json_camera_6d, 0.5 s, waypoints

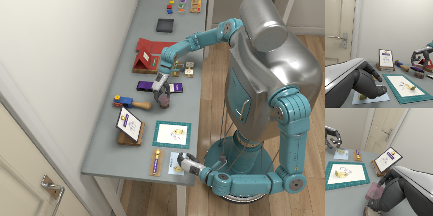R 5 -44 1401, 23 77 60, -79 50 -35, 27, tips 15 17 124, 15 72 125, 6 45 63. L 101 209 1230, -15 -29 94, 97 13 19, 6, tips 15 -32 124, 16 -62 125, 6 -43 74. Base. Camera 1157, -5 -62 -78
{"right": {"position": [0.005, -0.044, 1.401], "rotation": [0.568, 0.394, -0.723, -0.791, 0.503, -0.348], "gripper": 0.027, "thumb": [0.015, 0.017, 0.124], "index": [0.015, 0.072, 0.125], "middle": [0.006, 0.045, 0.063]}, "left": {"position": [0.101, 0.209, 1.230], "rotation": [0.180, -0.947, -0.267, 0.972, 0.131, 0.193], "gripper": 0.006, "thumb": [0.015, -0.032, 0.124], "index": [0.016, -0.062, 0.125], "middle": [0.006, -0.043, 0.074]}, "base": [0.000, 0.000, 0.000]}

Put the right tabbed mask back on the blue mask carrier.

{"right": {"position": [0.004, -0.045, 1.401], "rotation": [0.568, 0.394, -0.723, -0.791, 0.503, -0.348], "gripper": 0.011, "thumb": [0.016, 0.034, 0.121], "index": [0.018, 0.056, 0.122], "middle": [0.006, 0.045, 0.063]}, "left": {"position": [0.108, 0.128, 1.302], "rotation": [0.196, -0.941, -0.275, 0.971, 0.147, 0.187], "gripper": 0.006, "thumb": [0.015, -0.031, 0.125], "index": [0.015, -0.062, 0.125], "middle": [0.006, -0.044, 0.074]}, "base": [0.000, 0.000, 0.000]}
